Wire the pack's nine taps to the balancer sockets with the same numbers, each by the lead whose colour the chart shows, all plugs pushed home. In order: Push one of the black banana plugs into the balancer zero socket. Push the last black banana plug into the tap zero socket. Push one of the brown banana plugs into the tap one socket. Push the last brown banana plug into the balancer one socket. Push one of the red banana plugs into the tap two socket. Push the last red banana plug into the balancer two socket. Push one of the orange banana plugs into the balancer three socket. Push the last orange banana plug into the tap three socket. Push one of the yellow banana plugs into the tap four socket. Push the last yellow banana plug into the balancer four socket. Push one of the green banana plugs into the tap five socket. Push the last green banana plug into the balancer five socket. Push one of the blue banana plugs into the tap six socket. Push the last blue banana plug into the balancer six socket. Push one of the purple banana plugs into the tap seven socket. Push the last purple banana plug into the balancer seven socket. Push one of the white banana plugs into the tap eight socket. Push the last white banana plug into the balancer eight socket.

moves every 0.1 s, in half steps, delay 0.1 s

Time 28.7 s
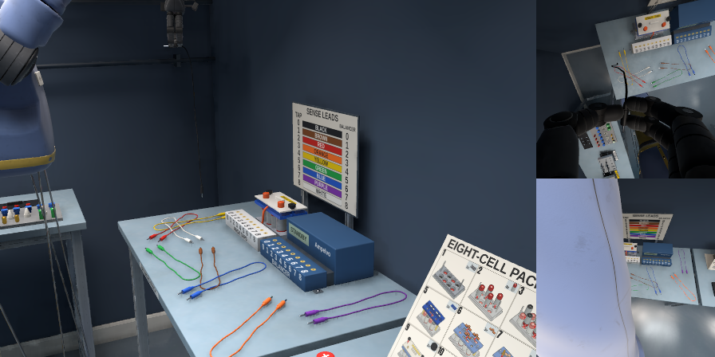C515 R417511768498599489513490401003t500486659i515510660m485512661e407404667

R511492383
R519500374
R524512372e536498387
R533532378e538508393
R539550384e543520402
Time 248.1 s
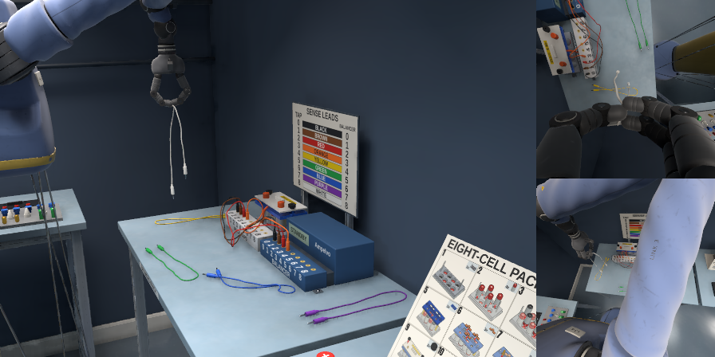C515 R416561735500600500402500479000t500491659i515505660m485504660e452442638

hold
hold
hold
hold
hold
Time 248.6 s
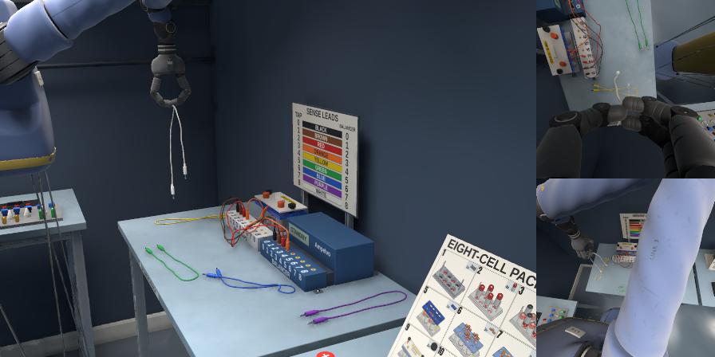C515 R416561735500600500402500479000t500491659i515505660m485504660e452442638

hold
hold
hold
hold
R500500487500494500500
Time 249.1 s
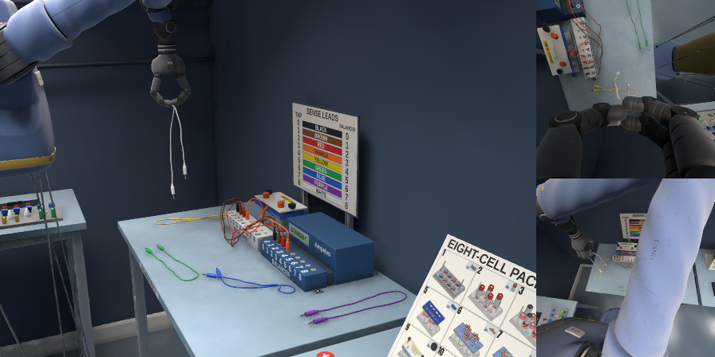C515 R416561735500600500402500479000t500491659i515505660m485504660e452442638

R505502473500486500500
R512504455500480500500
R517506441500474500500
R521510422500466500500e512506419
R526512412500460500500e509506406
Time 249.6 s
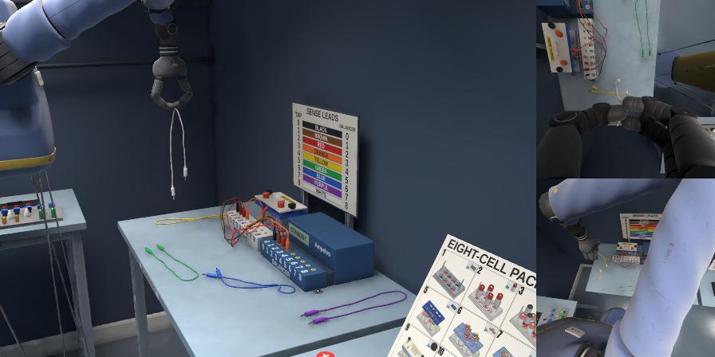C515 R419563724500600501407501463000t500491659i515505660m485504660e454443629

R526516406500456500500e509512399
R526520408498456501500e507518402
R522524420498462501500e508522414
R519528436498470501500e507524430
R513530453500478500500
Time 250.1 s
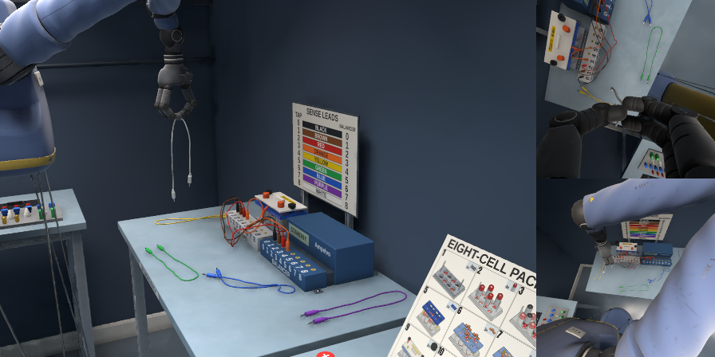C515 R427569701500600501427500432000t500491659i515505660m485504660e456446605

R506534468499484498500
R492542494
R475552520
R463562539498502501500e524538566
R459570546500504500500e521540577
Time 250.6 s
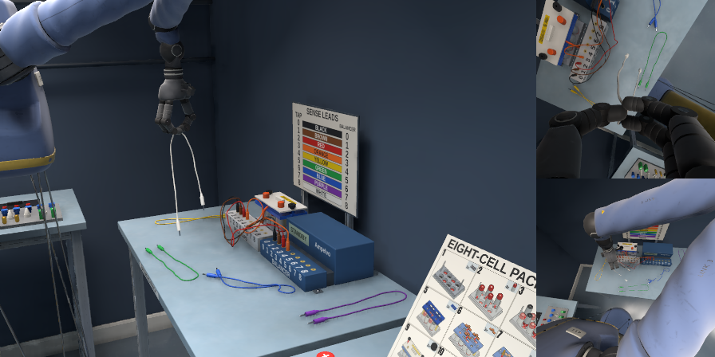C515 R425582699500600500434500425000t500491659i515505660m485504660e460455607

R454578550500504500500
R450582550500504500500
R446584551502504499500
R447584553502506499500e514568593
R447584555502506499500e507568595
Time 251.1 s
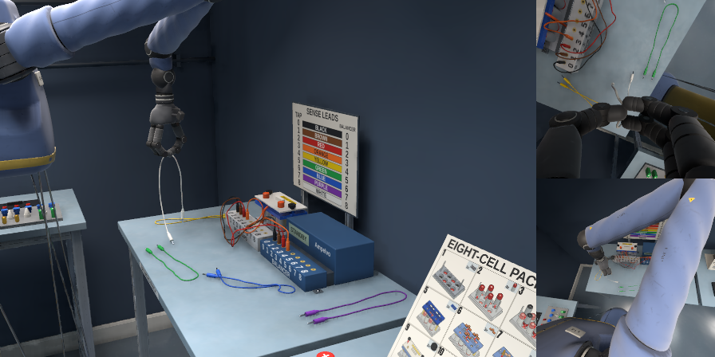C515 R414602711499600500431500428000t500491659i515505660m485504660e464466627

R446584557502504499500e502570595
R446584556502504499500
R446584556502504499500
R446584556502504499500
R446584556502504499500e485578584
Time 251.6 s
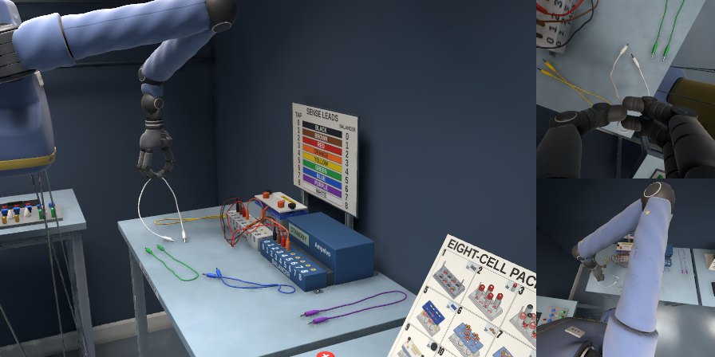C515 R399627727499600500428500431000t500491659i515505660m485504660e463489659

R446584556502506499500e480576581
R446584556e475576579
R447584555502504499500
R451582554502504499500
R452580551502506499500
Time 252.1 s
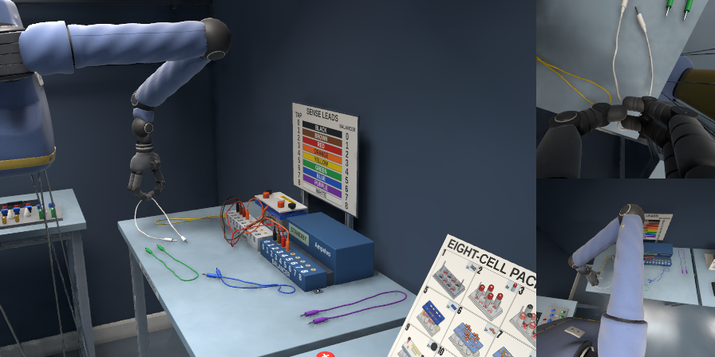C515 R387648741499600500425500434000t500491659i515505660m485504660e458505677

R454578548
R460570542501504497500
R466562536e472554540
R475550526502502499500e478542527
R483538517e488532513
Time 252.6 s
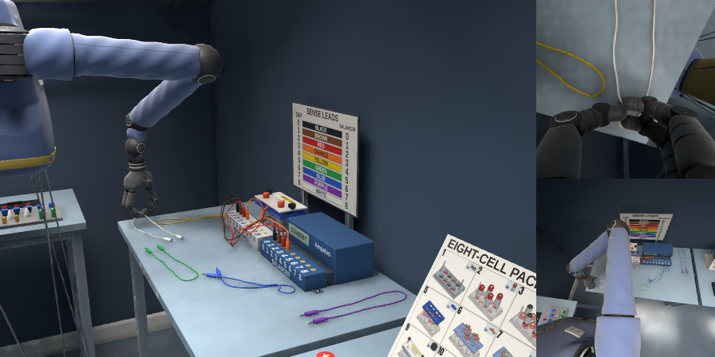C515 R377667752500600500423500436000t500491659i515505660m485504660e449523692

R488526508502502499500e492522507
R493518505i500489493m500489493
R494510502t500507494i500496496m500497496
R496502501500500500500t500493498i500510499m500511499
Rt500484500i500517500m500517500
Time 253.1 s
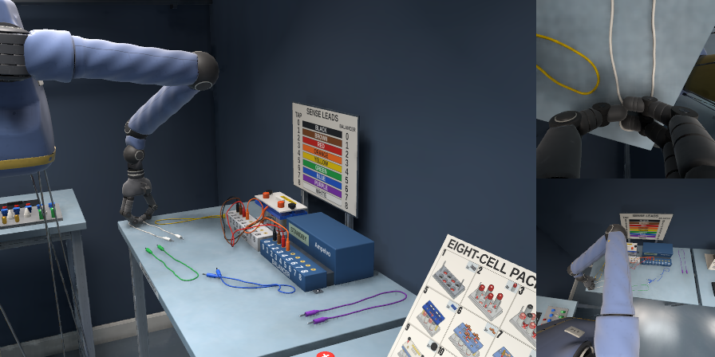C515 R376673753500600501422501437000t500491658i515506660m485505659e446529695

Rt500481501i500519501m500520501
Rt500487501i500514501m500514501
Rt500495501m500507501
Rt500499500
hold
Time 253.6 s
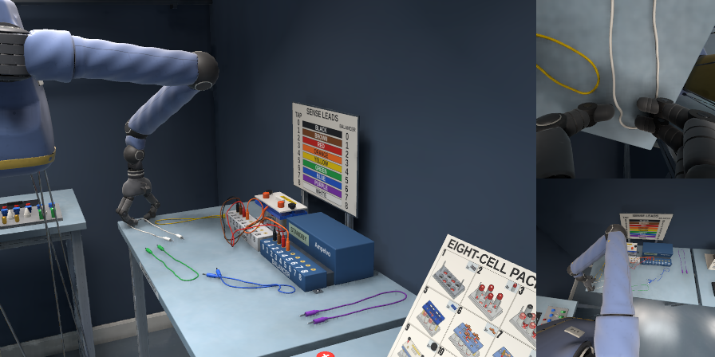C515 R376673753500600501422500437031t500472659i515526660m485525660e446529695

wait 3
R498496501
R498490501
R498480501
R498466501
R503452501
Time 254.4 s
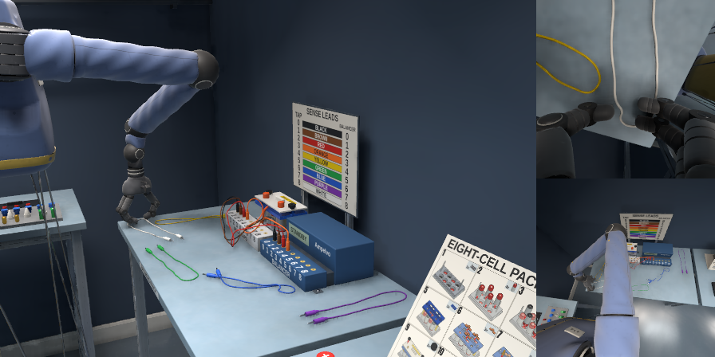C515 R376671754500600501422500437031t500472658i515526660m485525660e446528695

R511440502
R516436503i500499500
R509458501
R503484501
Rt500501500
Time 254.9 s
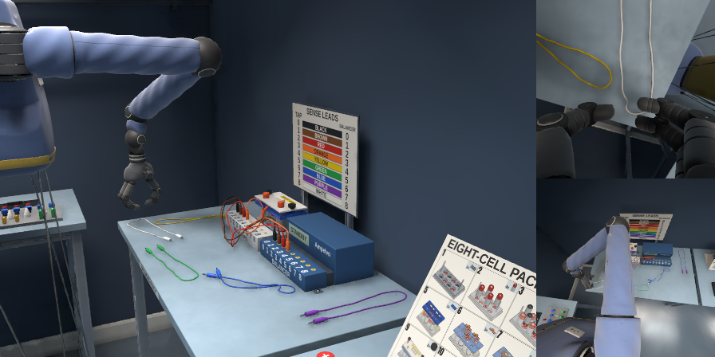C515 R378658754500600501422501437031t500472658i515526660m485525660e449518692

R496498501
hold
hold
R500500500
hold
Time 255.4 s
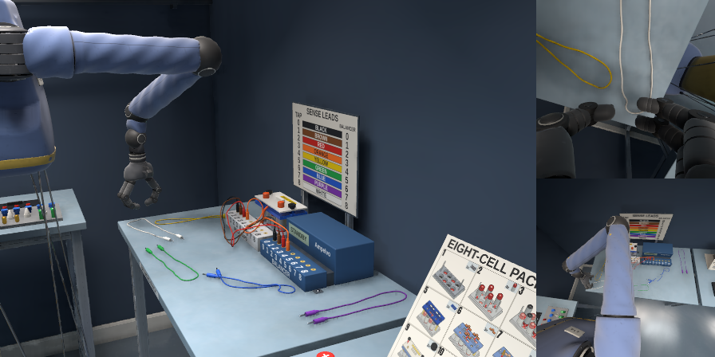C515 R378658754500600501422500437030t500473658i515525660m485525660e449518693

hold
hold
R510470503500502500500t500501500m500499500
R526444508497508499500t500505498i500496499m500495498
R554436515494530496500t500501500i500499500m500499500e515450482
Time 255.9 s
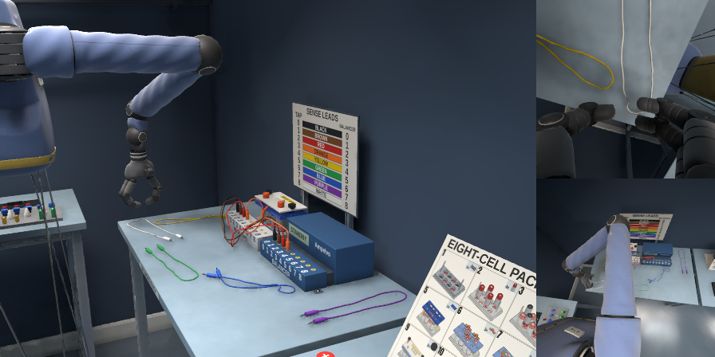C515 R380654754500600501422500438029t500474658i515525660m485525660e449517692

R578448521494552494500t500506498i500495498m500495498
R601460528493568492500t500501501i500498501m500499501
R615472531493576492500t500503499i500497499m500497499
R622486533493582487500t500499501i500500501m500500501e507496489
R625496534495584485500t500499501e494482508
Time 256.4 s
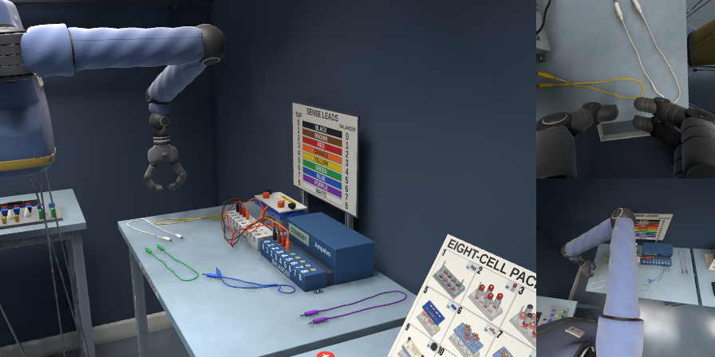C515 R405643760503600494401503487020t500478657i515521659m485521659e453509686

R623504535495584485500e488480519
R623510535496584482500e488502521
R620520533498582482500e487518524
R617526530500580481500e482514532
R606538528501576480500
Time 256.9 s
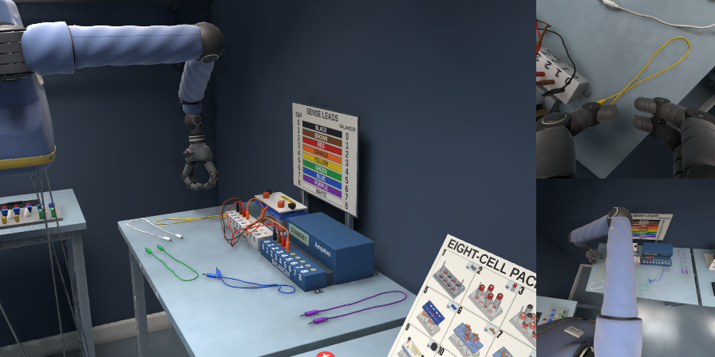C515 R438647768508598485421516559022t500477658i515521660m485521660e451507689

R592540525504570482500
R567552516505554485500
R545554512504536488500e485558518
R517536507502518493500e486538515
R501512504e493516509
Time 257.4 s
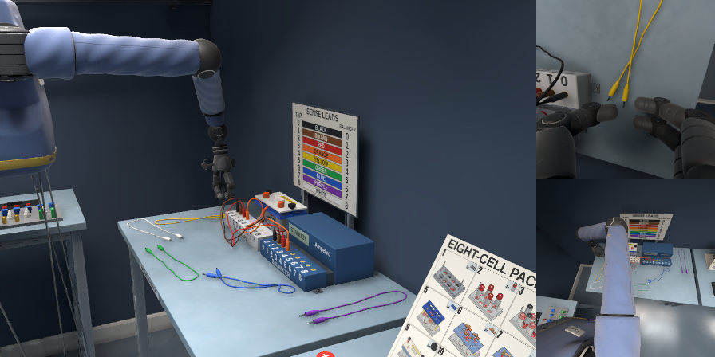C515 R458659773510598482461521590022t500477658i515521660m485521660e448519694

Re497504503
hold
R495500498502500499500
R488512491502504499500
R482524485501508497500
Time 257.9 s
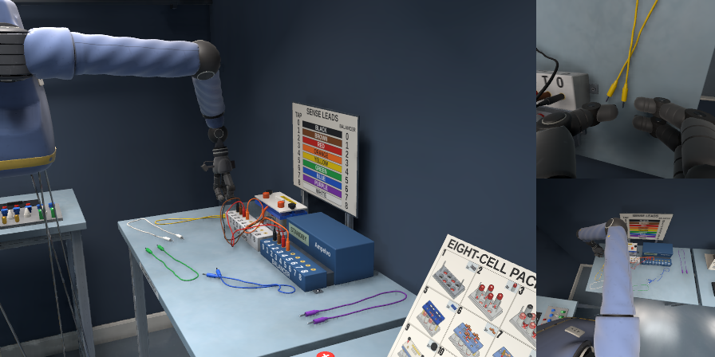C515 R457660773511598482463520590022t500477658i515521660m485521660e447521694

R479534484499508498500
R483538487500508500500
R488538491
R494534496
R496526499
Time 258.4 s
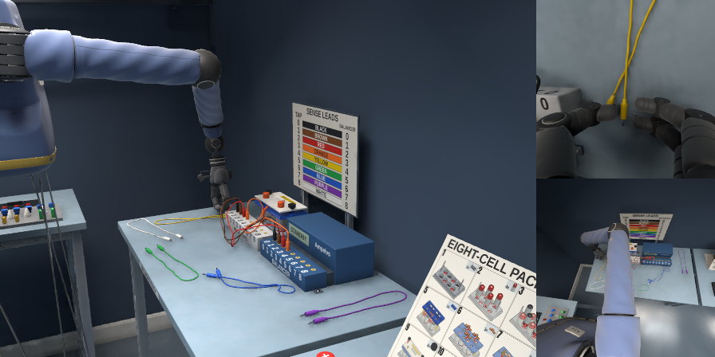C515 R454669769510598482468520593022t500477658i515521660m485521660e448527693

R496518501
hold
R498500501
Ri500501501
hold
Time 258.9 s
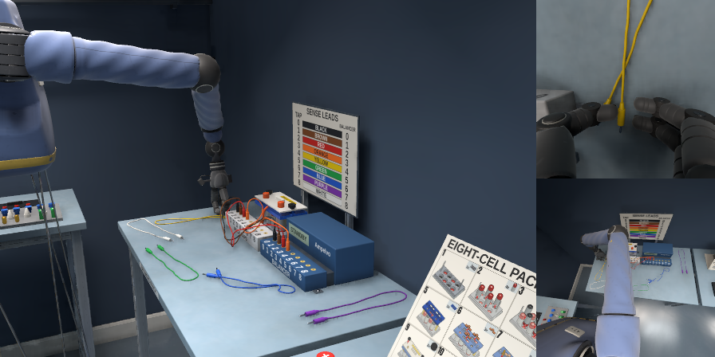C515 R454673770510598482468520593021t500477658i515521659m485521660e447531693

hold
Rt500504500i500497501m500496500
Rt500505500i500496501m500495500
Ri500496501
Rt500504500i500496501m500495500
Ri500496500m500495500
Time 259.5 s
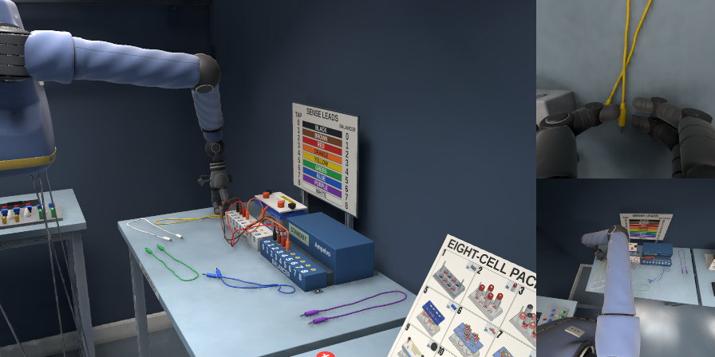C515 R454673770510598482468520593013t500482658i515517659m485517660e447531693

Rt500503500i500496500m500495500
Rt500498500i500495500m500495500
Rm500495500
Ri500496500m500499500
Rt500501500i500501500
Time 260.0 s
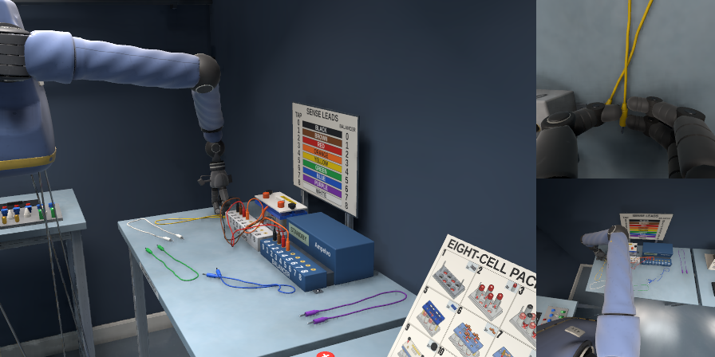C515 R454673769510598482468520593006t500482659i515511660m485510660e447531693

Rt500505498i500498499m500498499
hold
hold
Rm500496498
Rt500504498i500498499m500495498
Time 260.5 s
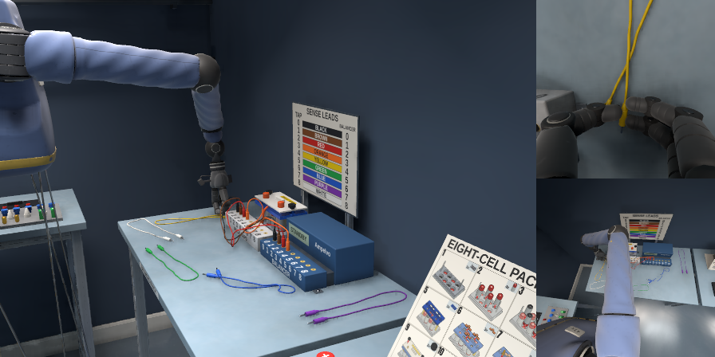C515 R454673769510598482468520593004t500483658i515509659m485510660e447531693

Rt500505498
Ri500497499
Rt500506497m500494497
hold
R496494499t500507497i500496498m500493497
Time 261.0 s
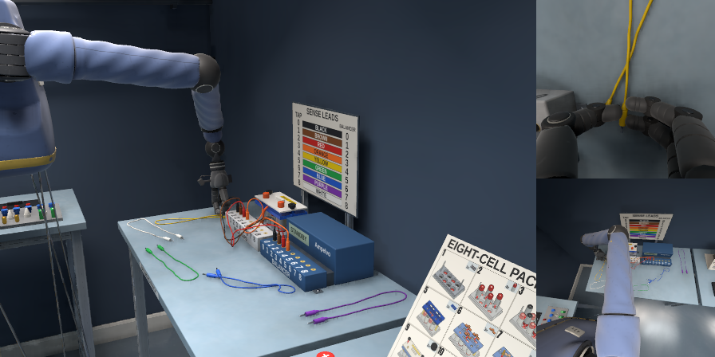C515 R454673769510598482468520593004t500484658i515509659m485510661e447531693

R492468496e503478503
R487438492t500508496i500495498m500492496
R476414479499504498500t500509495i500494497m500491495
R464406464499508498500e523424470
R455406446501512497500t500510494i500493496m500490494e526406465
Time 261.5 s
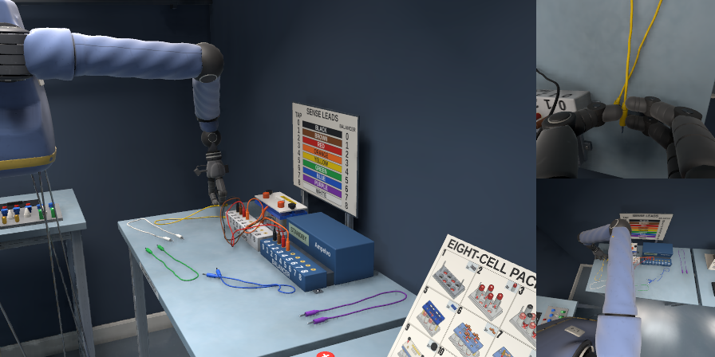C515 R450660766511598482470520593003t500484659i515509660m485510661e450522690

R449408433501514497500e529416451
R451414416499518498500e534438435
R453422404502524499500t500511494i500492496m500489494e541466413
R465432402513536493500e550482384
R476444402525546487500t500512493i500492495m500488493
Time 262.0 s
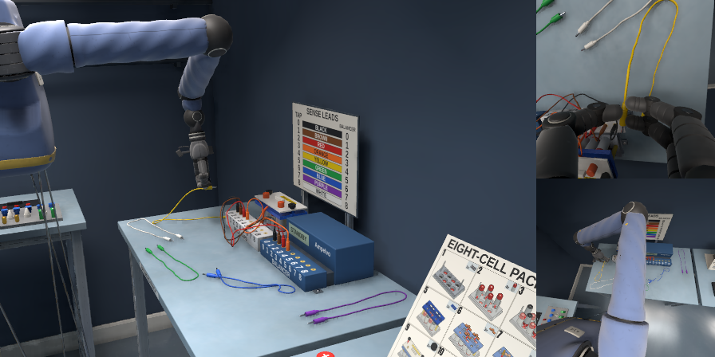C515 R439638747512598485486517598003t500484659i515508660m485510661e459502674

R489456409534554483500
R498468422543558485500t500513492i500491494m500487492
R503478437550560486500
R510484445554558489500e523526345
R514486455557556494500t500515491i500490494m500486492
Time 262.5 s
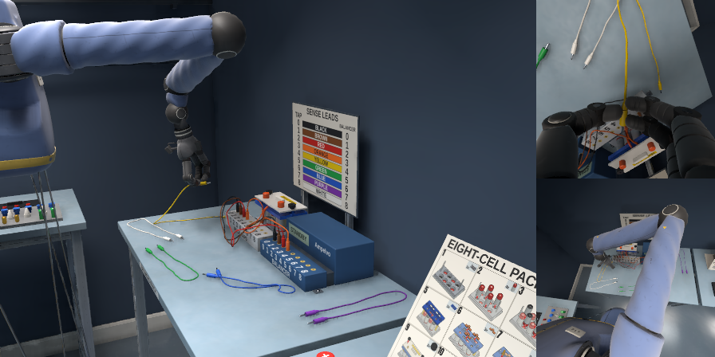C515 R438629727525596513536478591003t500484659i515508660m485510661e470502637

R518488462557550499500
R519492465556546501500
R520494472553540505500e481578322
R519494476550534508500e468582316
R519494481550530508500e451588316
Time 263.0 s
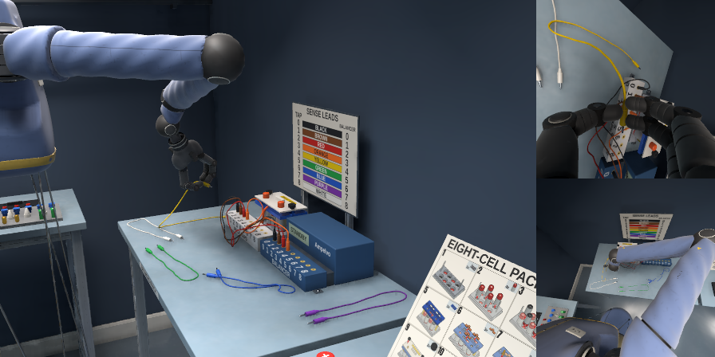C515 R444626718536582544567445549003t500484659i515509660m485511661e471516597

R521496482548528508500
R522496486548524510500
R525496487548522510500
R529498485549522512500e424578372
R533500486555520517500e425570391
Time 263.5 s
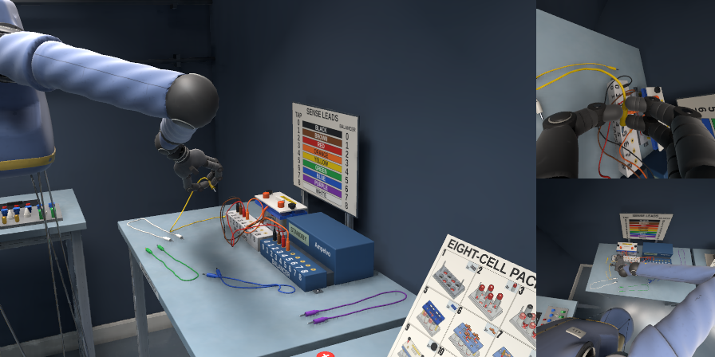C515 R451625713543565563581441506003t500484659i515509660m485511661e457536559

R538500488562520518500e428568407
R548502487568520523500e433568426
R559506487575518526500e443566448
R573512491580514529500m500485491e455570474
R588522496580508529500e469576503
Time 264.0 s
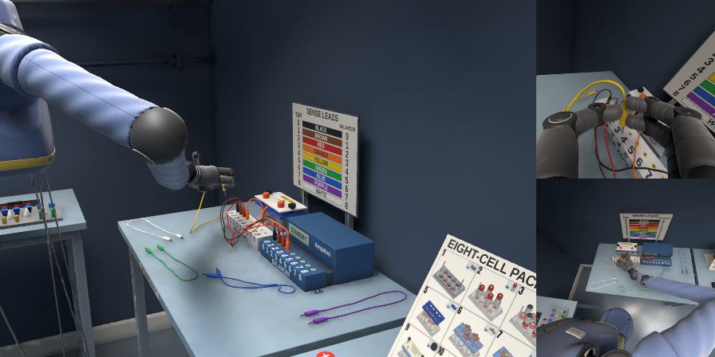C515 R463626710545533583589470464002t500485659i515509660m485511661e442552540

R592540503568502524500e484576527
R582560509541500513500e498566543
R557574511516500503500e502556546
R526578508e499550539
R503566501e492542526
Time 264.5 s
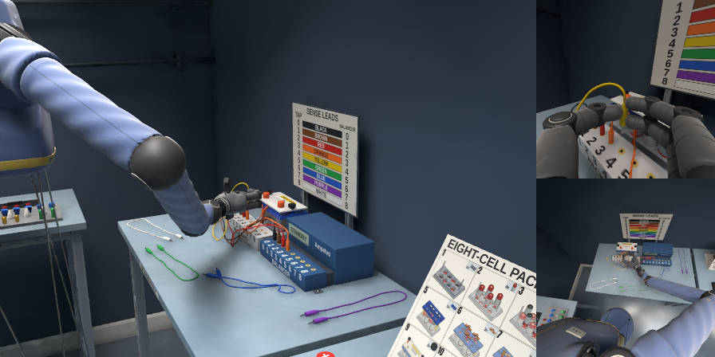C515 R483639711543506590590500457002t500485659i515509660m485511661e439568545

R494536500e495526515
hold
hold
hold
hold
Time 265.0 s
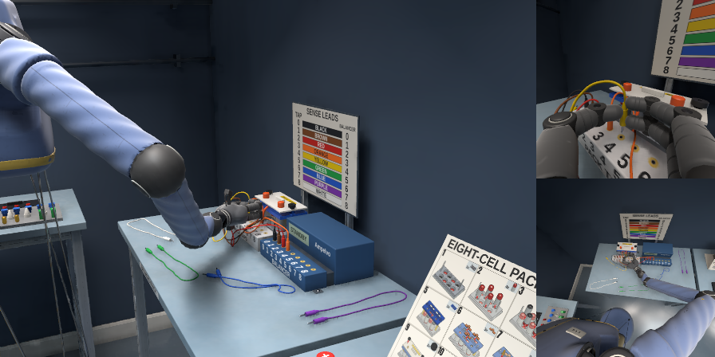C515 R483646711544506590590500456003t500485659i515509660m485511661e438573549

hold
R499496503
hold
hold
hold
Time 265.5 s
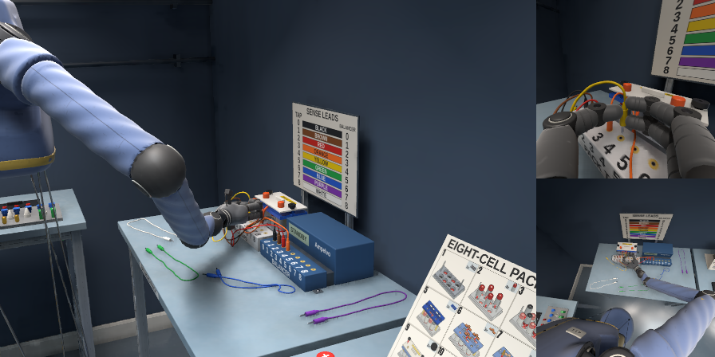C515 R483646712544506590590500456003t500485659i515509660m485511661e438573549

R494504500
R491512499
R494514500
R498512505
R501508508
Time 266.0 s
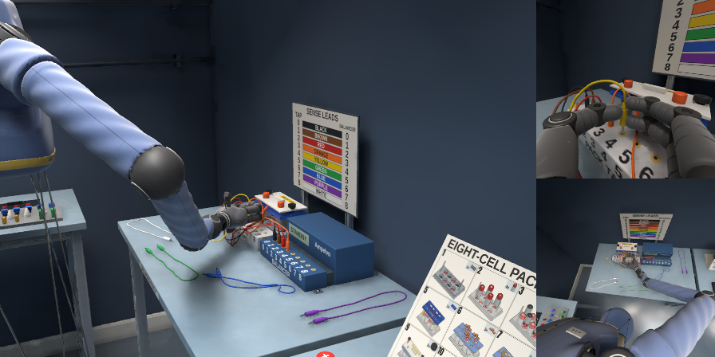C515 R483648711544506590590500456003t500485659i515509660m485511661e438575550

R501506508t500516490i500488493m500485492
R501504508
R500506506
R501504508
R501504508
